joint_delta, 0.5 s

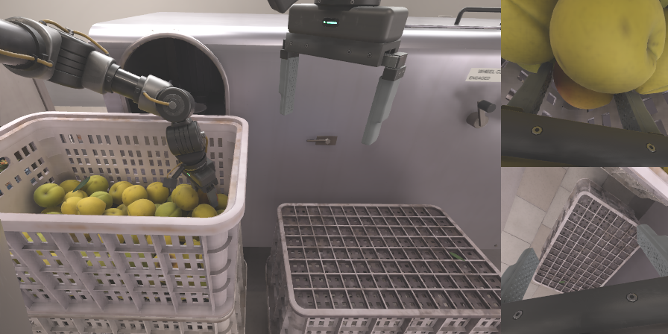R joints 139 -12 -131 100 -30 40 -155, 456 33 1087, 0 0 -100, 0 100 0, 110. L joints 62 52 -93 96 -56 -27 122, 495 377 728, 21 1 -98, 7 100 3, 68. Torso joints 736. Camera 168 -117 1214, 60 58 -55, 71 -71 2

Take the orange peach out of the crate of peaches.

R497532499532498473528473 L512498505506478503513496
